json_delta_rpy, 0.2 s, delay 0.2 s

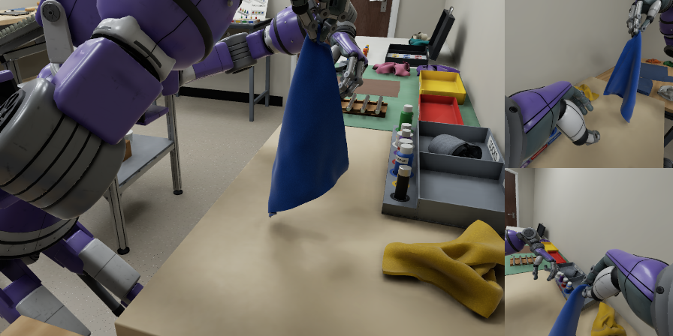R 509 46 370, -1 49 -87, 74 59 33, 0, tips 14 39 125, 23 52 126, 7 47 125, -10 43 56. L 493 304 212, -27 -51 -82, -82 57 -8, 41, tips 15 -19 124, 23 -75 125, 6 -75 125, -10 -40 66. Base. Camera 629 -566 455, -30 84 -45, 94 34 0

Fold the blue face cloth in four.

{"right": {"position": {"x": -1.5, "y": 1.2, "z": 1.7}, "rotation": {"roll": 3.0, "pitch": 3.2, "yaw": 4.0}}}
